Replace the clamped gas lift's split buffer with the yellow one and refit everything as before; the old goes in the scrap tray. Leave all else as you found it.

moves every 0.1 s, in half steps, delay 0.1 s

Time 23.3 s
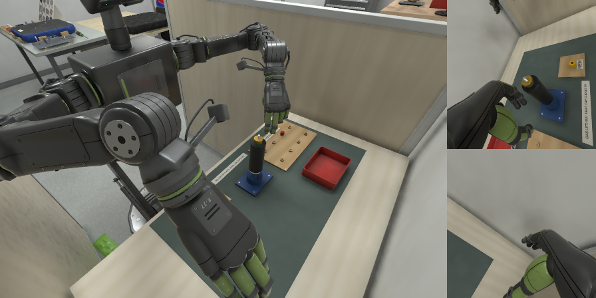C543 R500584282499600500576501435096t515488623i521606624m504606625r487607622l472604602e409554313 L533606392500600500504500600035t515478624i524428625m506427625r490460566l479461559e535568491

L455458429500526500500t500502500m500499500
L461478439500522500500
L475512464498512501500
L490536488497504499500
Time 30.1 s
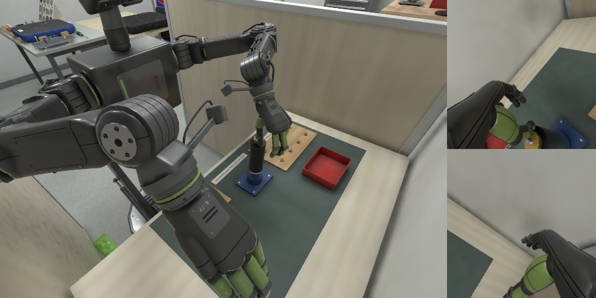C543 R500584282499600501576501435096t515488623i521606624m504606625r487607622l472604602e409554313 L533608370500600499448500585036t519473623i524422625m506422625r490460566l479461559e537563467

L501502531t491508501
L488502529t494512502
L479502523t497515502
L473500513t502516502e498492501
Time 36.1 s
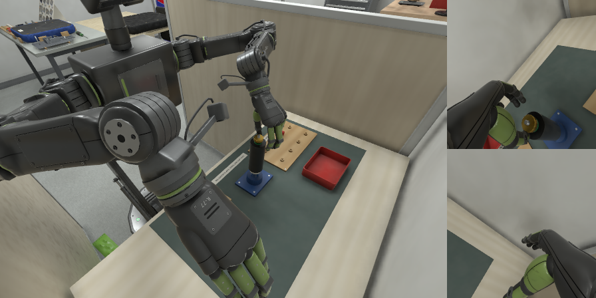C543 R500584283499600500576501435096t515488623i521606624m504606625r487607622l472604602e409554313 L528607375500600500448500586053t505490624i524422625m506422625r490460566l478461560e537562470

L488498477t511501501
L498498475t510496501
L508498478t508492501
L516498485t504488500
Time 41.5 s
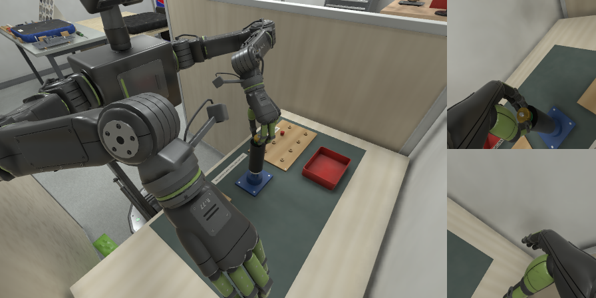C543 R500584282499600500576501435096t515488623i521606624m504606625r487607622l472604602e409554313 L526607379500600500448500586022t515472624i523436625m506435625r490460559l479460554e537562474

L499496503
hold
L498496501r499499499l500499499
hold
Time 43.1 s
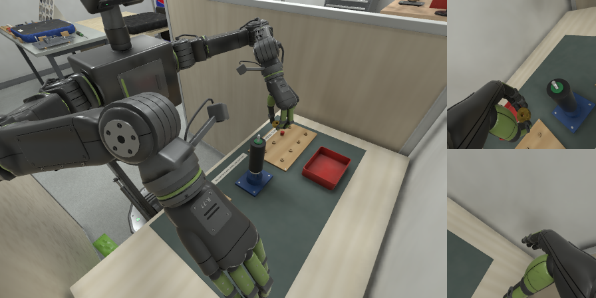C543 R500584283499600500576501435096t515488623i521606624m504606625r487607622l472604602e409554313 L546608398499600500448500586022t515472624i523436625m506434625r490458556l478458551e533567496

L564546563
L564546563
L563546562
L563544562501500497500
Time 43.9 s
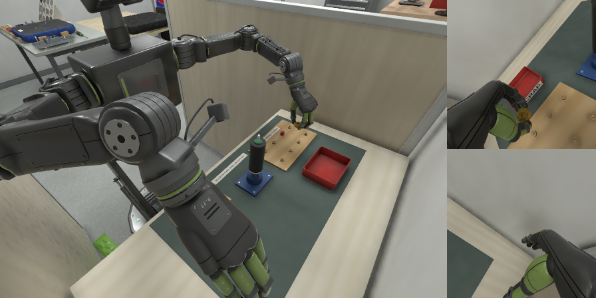C543 R500583283499600500576501435096t515488623i521606624m504606625r487607622l472604602e409554313 L573630425500600500449500586022t515472624i523436625m506434625r490457556l478458551e526575512

L531570533
L516560518
L504542507
L498520501
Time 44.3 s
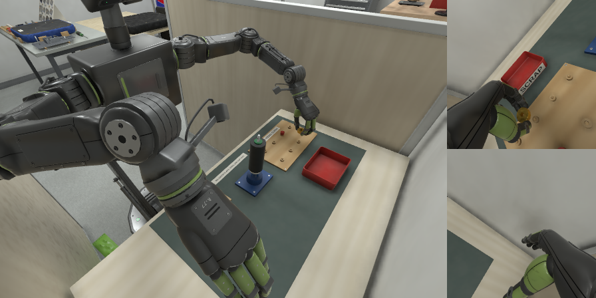C543 R500584283499600500576501435096t515488623i521606624m504606625r487607622l472604602e409554313 L578643430500600500449500586021t514472624i524436625m506434625r490457556l478458551e526578512

hold
hold
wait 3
L498496497
hold
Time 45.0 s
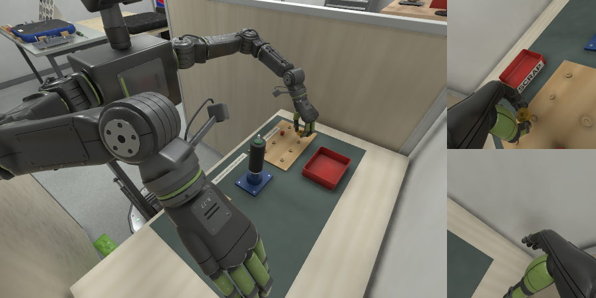C543 R500584283499600500576501435096t515488623i521606624m504606625r487607622l472604602e409554313 L578644430500600500449500586021t514472624i524436625m506434625r490457556l478458551e526578512

hold
Lt501490498
hold
L497498499
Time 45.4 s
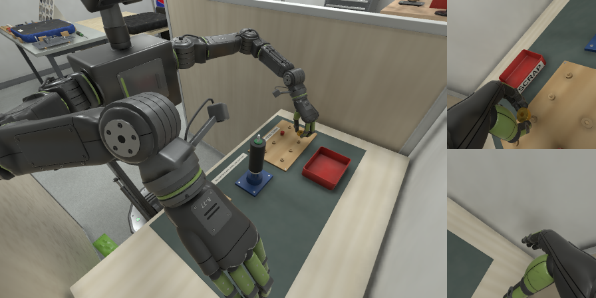C543 R500584283499600500576501435096t515488623i521606624m504606625r487607622l472604602e409554313 L578644430500600500449500586022t514472624i524436625m506434625r490457556l478458551e526578512

L497514499
L496530500
L497534502
L498528501
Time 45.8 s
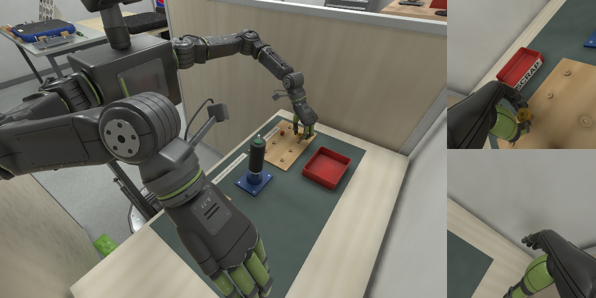C543 R500584283499600500576501435096t515488623i521606624m504606625r487607622l472604602e409554313 L578649430500600500449500586022t515472624i524436625m506434625r490457556l478458551e527580511

L498520501
L497514499
L497506499
hold
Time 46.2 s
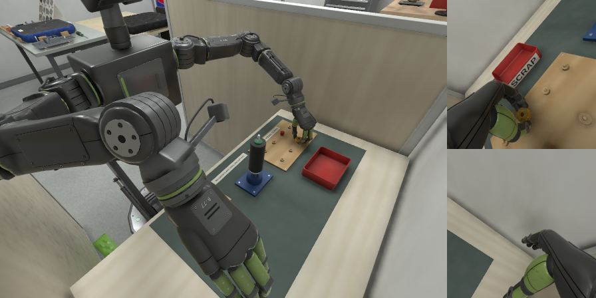C543 R500584283499600500576501435096t515488623i521606624m504606625r487607622l472604602e409554313 L578653430500600500449500586021t515472624i524436625m506434625r490457556l478458551e527581510

hold
L497498499
L497500499
L497502499
L498504501
L498504501
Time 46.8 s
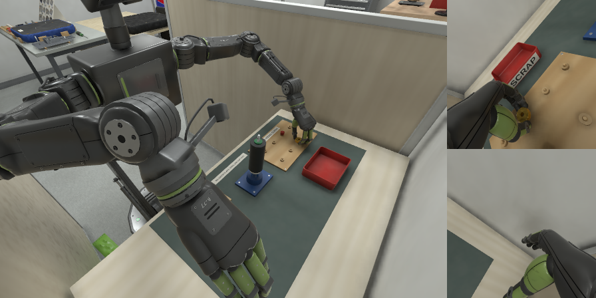C543 R500584283499600500576501435096t515488623i521606624m504606625r487607622l472604602e409554313 L578654429500600500449500586021t515472624i524436625m506434625r490457556l478458551e527581510

L497496499
L496496500t502489497m500505499
hold
hold
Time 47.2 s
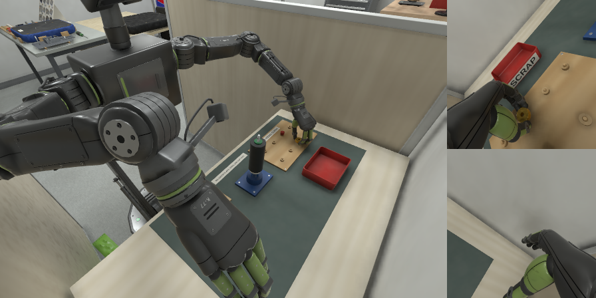C543 R500584283499600500576501435096t515488623i521606624m504606625r487607622l472604602e409554313 L578654430500600500449500586021t515472624i524436625m506434625r490457556l478458551e527581510

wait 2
Lt501493498i500503499m500504498
L498496501t500498500i500501500m500501500
L498494501t500501500i500499500m500499500
L497492499t500503500i500496500m500497500
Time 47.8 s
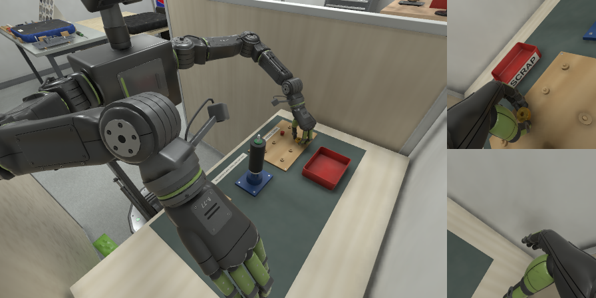C543 R500584283499600500576501435096t515488623i521606624m504606625r487607622l472604602e409554313 L578653430500600500449500586023t515472624i524435625m506433626r490457556l478458551e527581510

L497480499t500505500i500494500m500495500
L497466499t500507500i500493500m500494500r500500503l500500503
L498454501t500505500m500496500r500502506l500501504
L497450499r500502504l501503506
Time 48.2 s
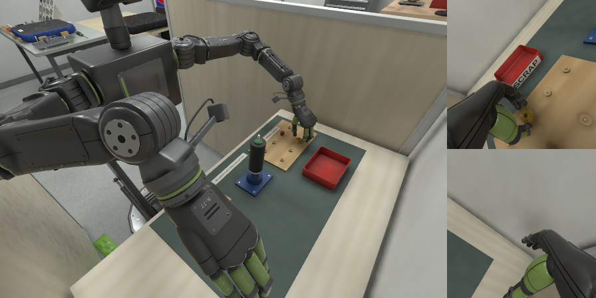C543 R500584283499600500576501435096t515488623i521606624m504606625r487607622l472604602e409554313 L578648430500600500449500586036t515479624i524428625m506427626r490457559l478458553e526580512

L497458499r500502506l500501503
L500468500
L500482500r500501504l500500502
L497492499r500500502
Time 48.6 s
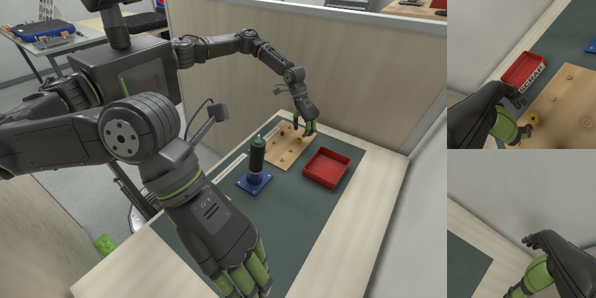C543 R500584283499600500576501435096t515488623i521606624m504606625r487607622l472604602e409554313 L578641430500600500449500586037t515479624i524427625m506427626r490460564l478459557e526578512

Lr500500502
Lr500500501l501500501
hold
Lt500503501i499495501m500504498
Lt500513502i497485502m499517487
Lt500524501i496475501m499525471l500501501
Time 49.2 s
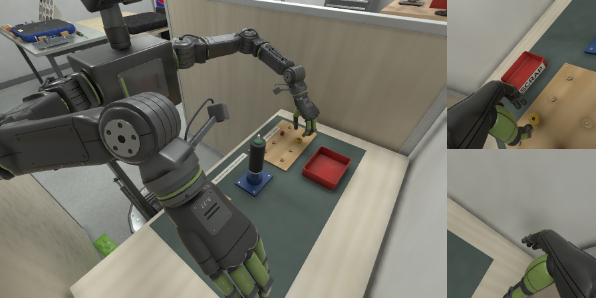C543 R500584283499600500576501435096t515488623i521606624m504606625r487607622l472604602e409554313 L578641430500600500449500586039t515481625i524424626m506429624r490460566l479460559e526578513

Lt500528498i495474497m500524456
Lt500521497i493482496m501514466
Lm501502481
Li497495498m500502493
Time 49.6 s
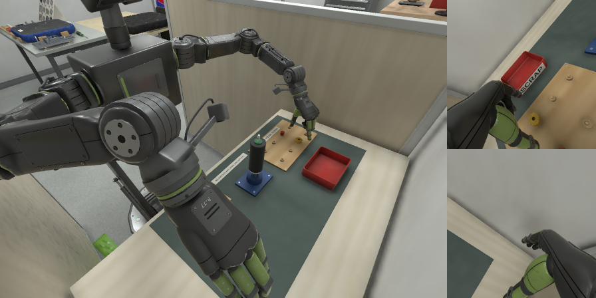C543 R500584283499600500576501435096t515488623i521606624m504606625r487607622l472604602e409554313 L578641430500600500449500586067t515510624i517398625m506457580r490460566l479461559e526578513

Lm500500495
L496496498t500495501i500506501
L483484485501500502500t500489501i500511501
L466470469t500486501i500514501
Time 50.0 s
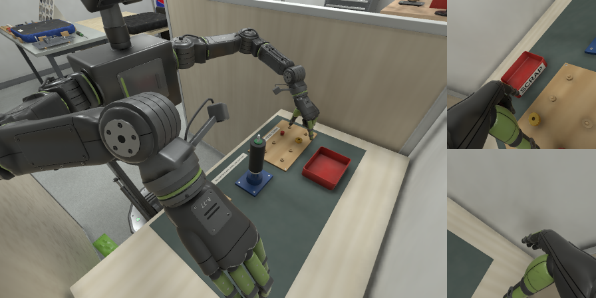C543 R500584283499600500576501435096t515488623i521606624m504606625r487607622l472604602e409554313 L578641429500600500448500586067t515509624i515398625m506456574r490460566l479461559e526578512

L447456451503502501500t500488498i500514494
L433446441503504501500t500489492i500514486
L429440434503504501500t501487484i501512483
L429442434504502502500t501490485i501510488e522482460
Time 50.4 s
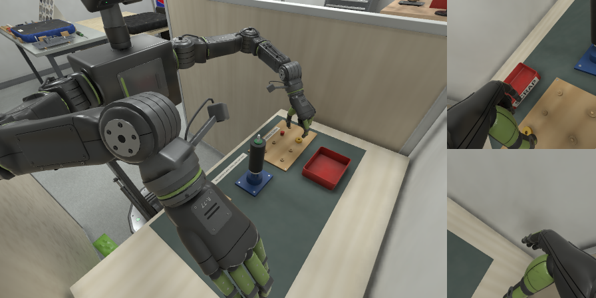C543 R500584283499600500576501435096t515488623i521606624m504606625r487607622l472604602e409554313 L567632418499600502450498587040t515492620i515418616m506456574r490460566l479461559e528576508

Re503498501 L428440432504502502500t501489489i501508495e522476453
L427440435504502502500t500494495i500503499e523476447
L427442435504504502500t500495498e523480443
L429440434t500495499i500502499m500500498r500500498l500500499e521472432
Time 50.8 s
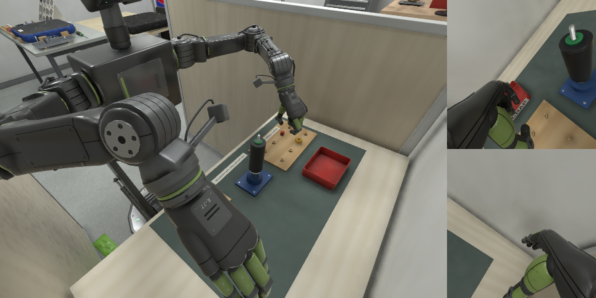C543 R500584282499600500576501435096t515488623i521606624m504606625r487607622l472604602e409553313 L552619404498600505451495587024t516480607i516427608m506456574r490460566l479461559e533571497

L429442434502502503500t500501500i500501500m500500501r499500500l501500500
L427442435504502502500t500499500i500504499m500500499r500500499l500500499
L426440433504504502500t501498500i501505499m500500497r500500497l500500498
L430448436t500501500i500501500m500500501r500500501l500500501
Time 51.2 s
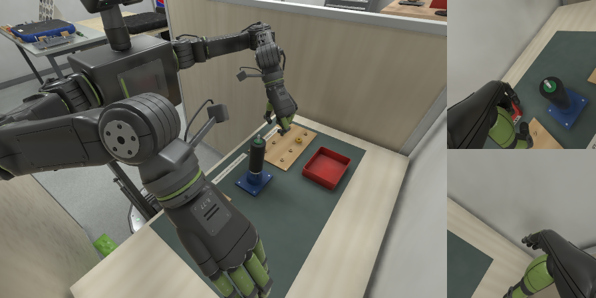C543 R500584282499600500576501435096t515488623i521606624m504606625r487607622l472604602e409554313 L537607390497600507453493588021t516479606i517429607m506456574r490460565l479461559e536565481

L443482449501502502500t501500500m500500502
L458520465501502502500r500500502
L479540482t500499500
L492540495e502512492
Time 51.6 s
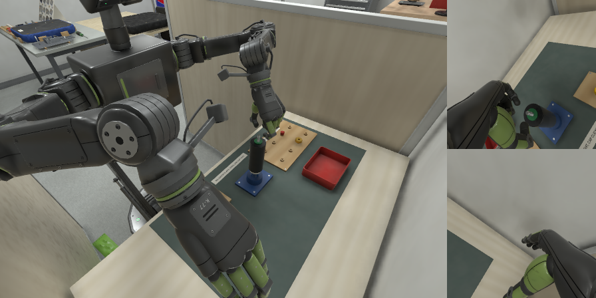C543 R500584282499600500576501435096t515488623i521606624m504606625r487607622l472604602e409554313 L527605380496600508455491589020t517478606i517429607m506456574r490460566l479461560e537563472

L499536503
L499526503
L498516504
hold
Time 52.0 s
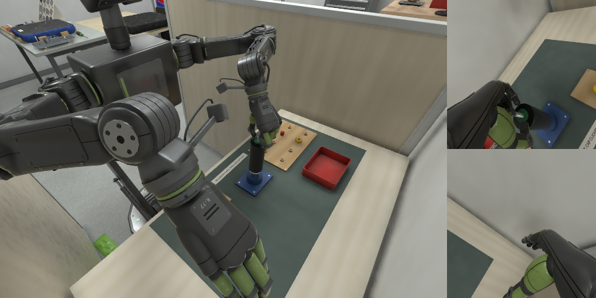C543 R500584282499600500576501435096t515488623i521606624m504606625r487607622l472604602e409554313 L526613379496600508455491589020t517477606i517429607m506456575r490460566l479461560e537566471

hold
Lt500495500i500504501
hold
Lt501496500i501504501
Lt501498500i501505500
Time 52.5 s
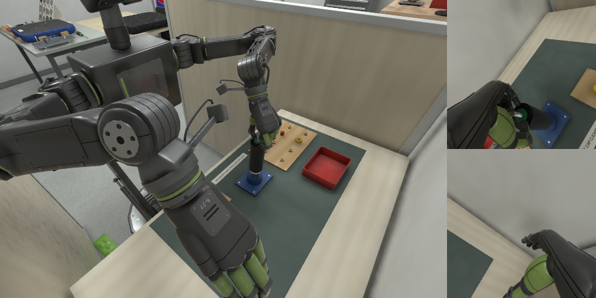C543 R500584282499600500576501435096t515488623i521606624m504606625r487607622l472604602e409554313 L526613379496600508455491589015t517474606i517432607m506456575r490460566l479461560e537566471

Li501505500
Lt499503500i500505500
Lt499503500i500505500
Li500505500
